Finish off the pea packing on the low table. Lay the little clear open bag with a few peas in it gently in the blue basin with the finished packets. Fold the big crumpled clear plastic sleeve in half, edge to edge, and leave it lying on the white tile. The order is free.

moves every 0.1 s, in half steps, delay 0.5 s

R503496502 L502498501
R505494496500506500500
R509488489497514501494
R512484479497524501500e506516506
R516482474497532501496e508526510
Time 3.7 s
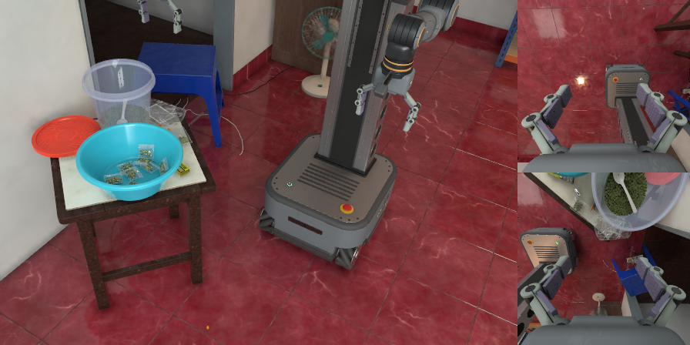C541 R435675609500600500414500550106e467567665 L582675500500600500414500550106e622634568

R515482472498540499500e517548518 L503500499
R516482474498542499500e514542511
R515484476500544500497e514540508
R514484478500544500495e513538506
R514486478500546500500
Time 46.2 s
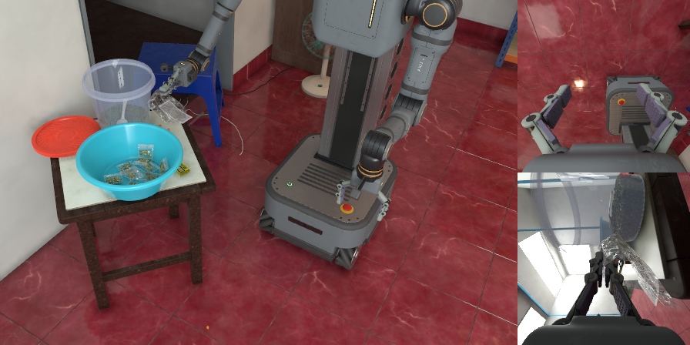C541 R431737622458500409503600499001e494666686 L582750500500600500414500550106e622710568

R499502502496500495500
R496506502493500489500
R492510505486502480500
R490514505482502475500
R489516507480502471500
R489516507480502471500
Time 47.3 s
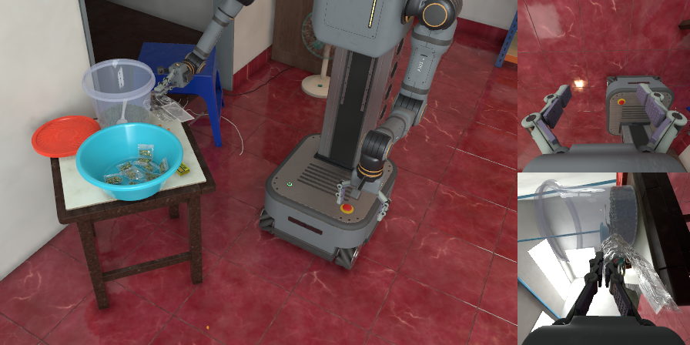C541 R427740624456497410517598488001e497675683 L582750500500600500414500550106e622710568

R490514505478502470500
R490512505478502470500
R490510505477502469500
R490508505477504469500
R491506504477502469500
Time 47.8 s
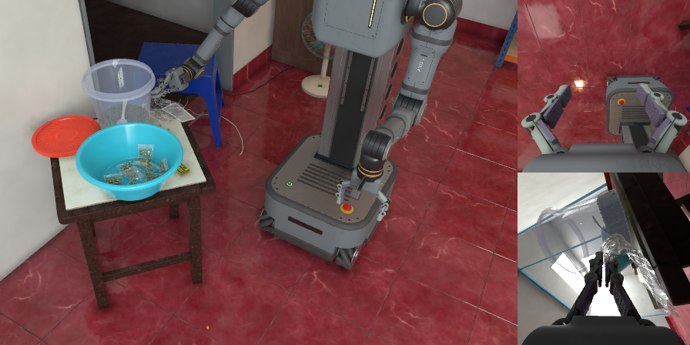C541 R425743625453493412538588473001e499682678 L582750500500600500414500550106e622710568

R492506505478502470500
R492506505477502472500
R492506505477502472500
R493504503479502473500
R493502503481502477500
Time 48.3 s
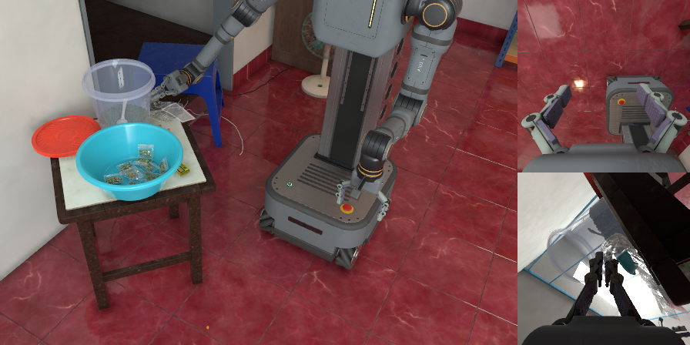C541 R422746626450489414556571458001e499688672 L582750500500600500414500550106e622710568

R495500501485502482500
hold
R500498500496500495500
hold
hold
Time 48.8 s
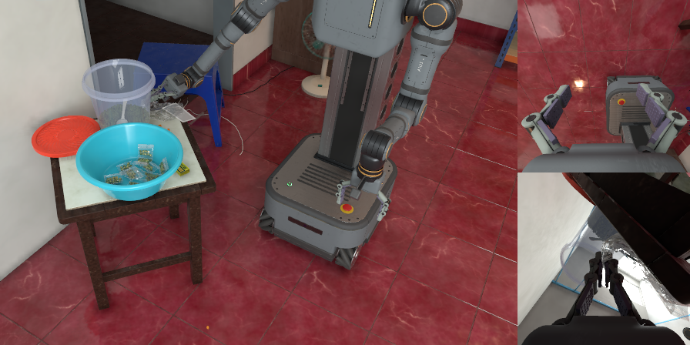C541 R420748627446487417569550447001e499691668 L582750500500600500414500550106e622710568

R502498501500500500500
hold
R496498502498502499500
R491498504498504496500
R485498505496506495500
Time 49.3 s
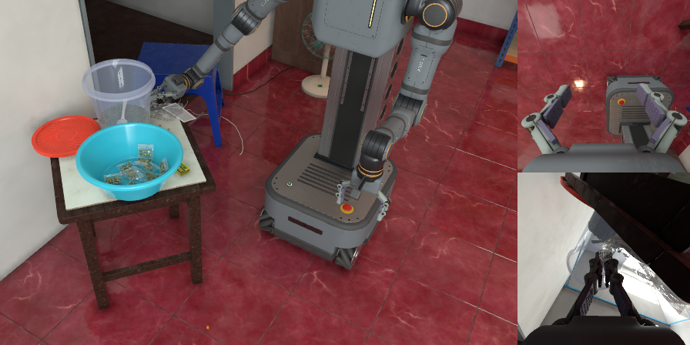C541 R419748627445486418572542444001e499691667 L582750500500600500414500550106e622710568

R480500506494508494500
R477500507494508494500
R477500507494508494500
R480500506495508492500
R484500507496506495500
R491500504
R496498502
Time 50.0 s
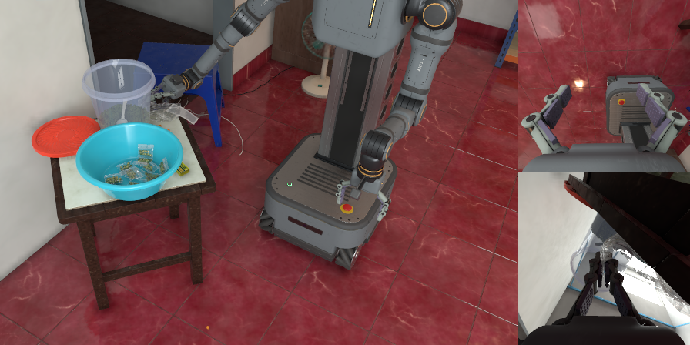C541 R416749628441485420571538441001e498692664 L582750500500600500414500550106e622710568

hold
hold
hold
hold
hold
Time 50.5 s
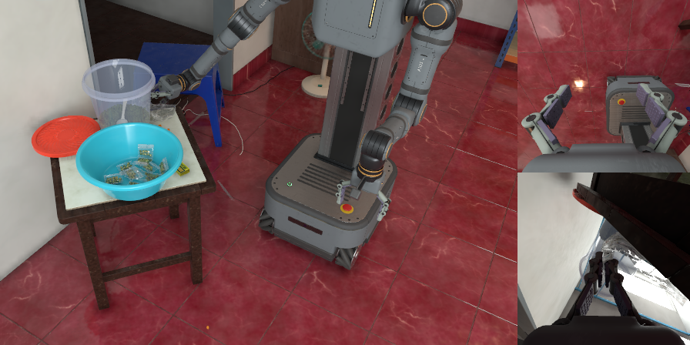C541 R413749629438485423570534437001e496693661 L582750500500600500414500550106e622710568

hold
R510486511
R521474522
R536460529
R545448525
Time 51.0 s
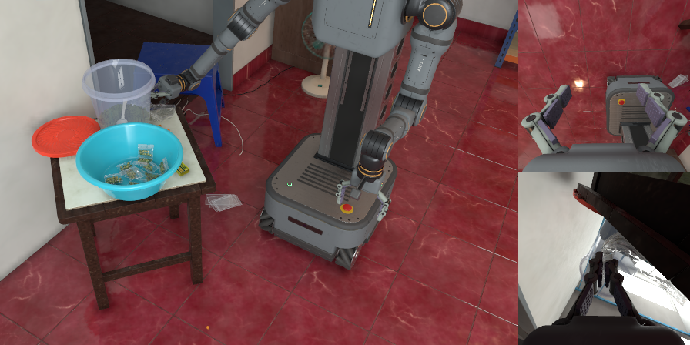C541 R412749629438485423570534437001e496693661 L582750500500600500414500550106e622710568

R550442518
R550440514
R547446512
R539456510
R525472506
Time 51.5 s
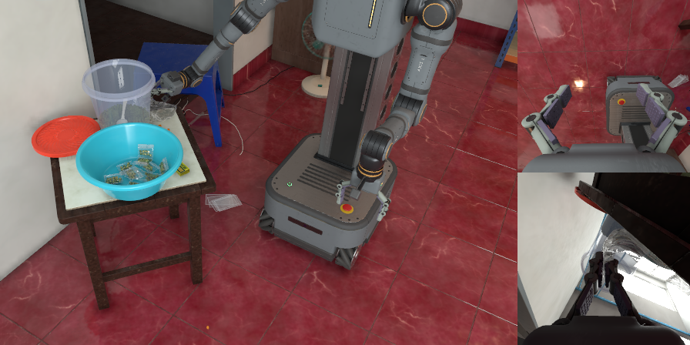C541 R416745632437486423570534437001e500686675 L582750500500600500414500550106e622710568

R511484502
hold
hold
hold
R509486508491498499500
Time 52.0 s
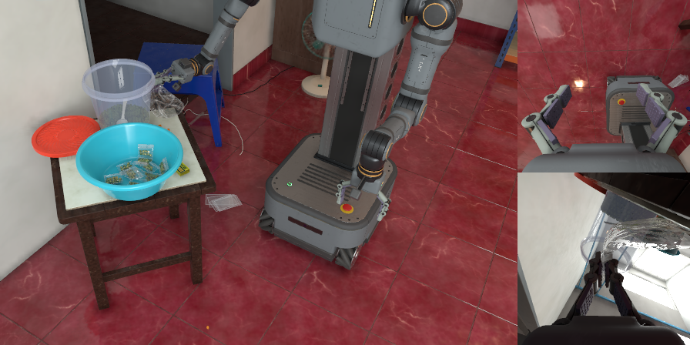C541 R425734635437486423570534437001e499670687 L582750500500600500414500550106e622710568

R519476514482494499500
R531464519471490498500
R540456519464486497500
R546452514460484497500
R550452507459482494500
R551454493459482491500
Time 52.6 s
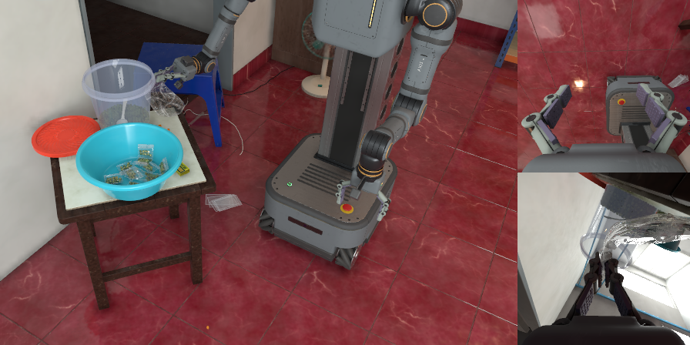C541 R427732636438484423570532436001e500670688 L582750500500600500414500550106e622710568

R551456482458480488500
R549458466459482487500
R544458452459484482500
R538456434461486479500
R533456419463488475500
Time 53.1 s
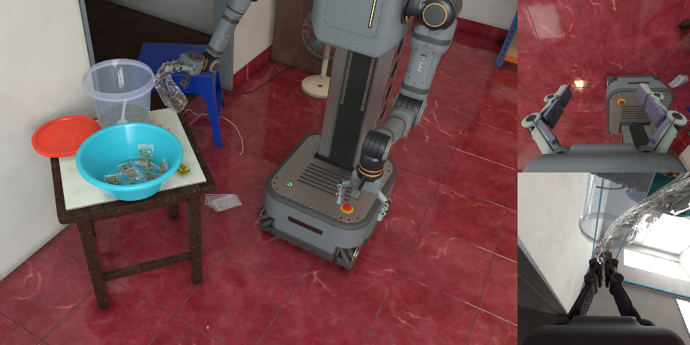C541 R435724639445466424578512438001e502670689 L582750500500600500414500550106e622710568

R526454403467492470500
R521456400472494469500
R512468426481496477500
hold
hold
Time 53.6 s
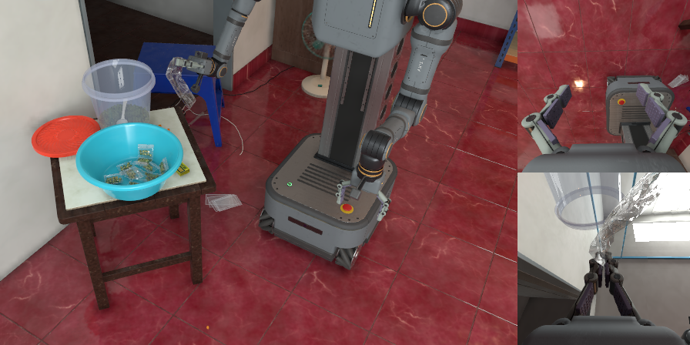C541 R445715629448450431584484448001e505671690 L582750500500600500414500550106e622710568

R503498499
hold
hold
hold
hold
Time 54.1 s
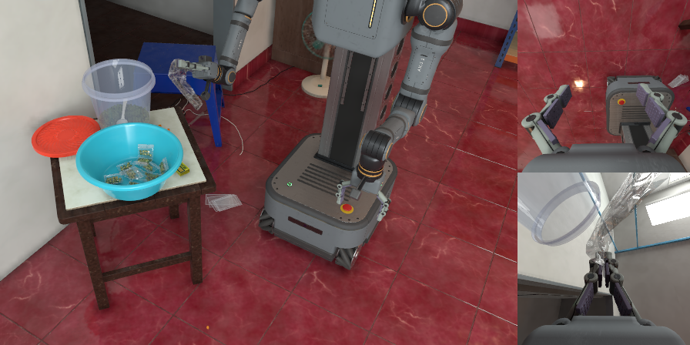C541 R448708614441449437581462455001e505671690 L582751500500600500414500550106e622710568

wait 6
R514490481495500492500
R525480459490498485500
R532470433488496474500
R529466417488496467500
R517470407490496459500
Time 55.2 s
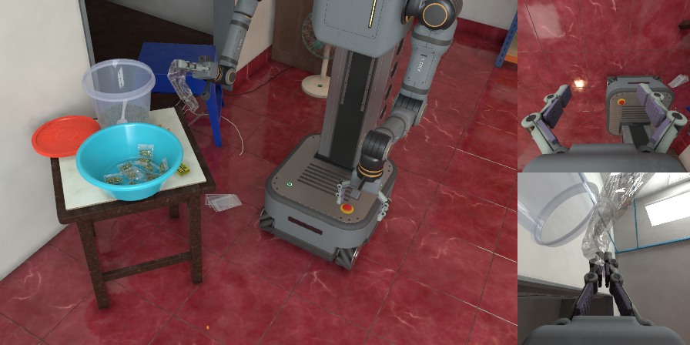C541 R448708614441449437581462455001e505671690 L582750500500600500414500550106e622710568

R505478407492496455500
R492488409498492454500
R486498415500492453500
R482506419502490454500
R481512423500490453500
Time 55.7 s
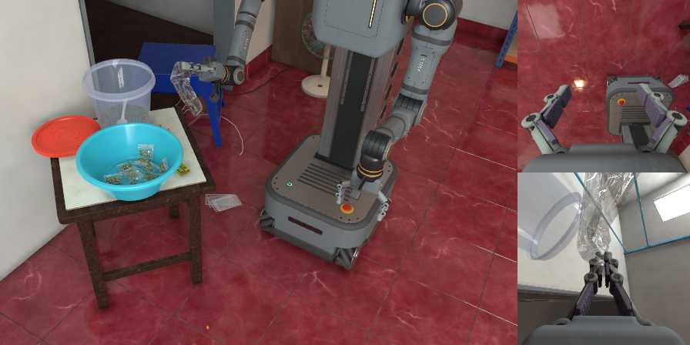C541 R453703600433456440572443460001e508672690 L582750500500600500414500550106e622710568

R482516426500490453500
R484516427500490453500
R486516431500490453500
R488514434499488452500
R494512438496490453500
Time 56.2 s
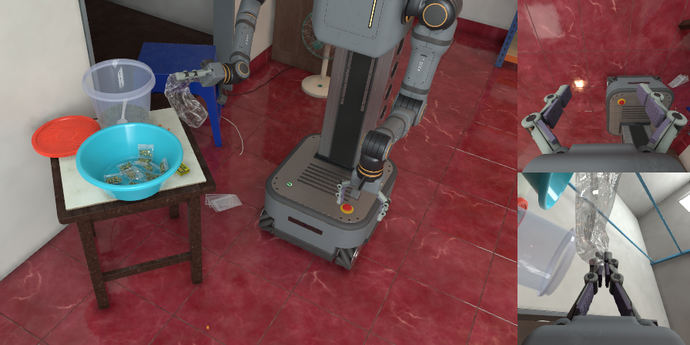C541 R450703583425478438553424463001e505674688 L582750500500600500414500550106e622710568

R496508441496490453500
R499504443495492455500
R502502447495492455500
R505502449495494455500
R509500451494496452500
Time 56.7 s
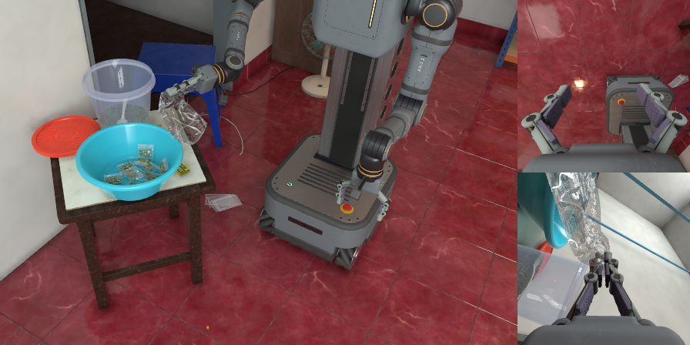C541 R447706568427503432526409467001e499677682 L582750500500600500414500550106e622710568

R513500456494496452500
R516498458496496453500
R521500461496494453500
R526498462498494454500
R531500465498494454500
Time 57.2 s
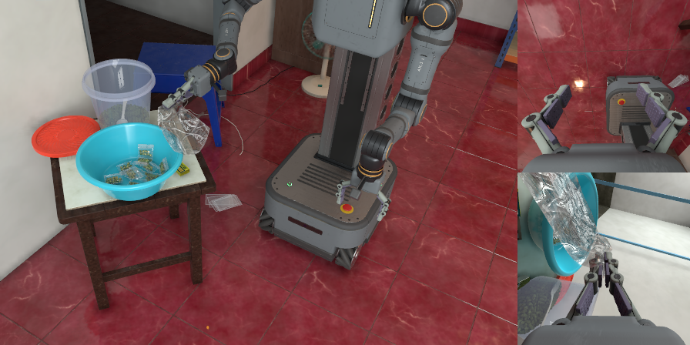C541 R446708555435525428495404471001e492678676 L582750500500600500414500550106e622710568

R534500467499494452500 L500498500
R538500469499494452500 L494496499501502505500
R540498473500492453500 L485494498504504512495
R546496474502492454500 L475492499508506521500
R550496476502490454500 L468488499509506527492
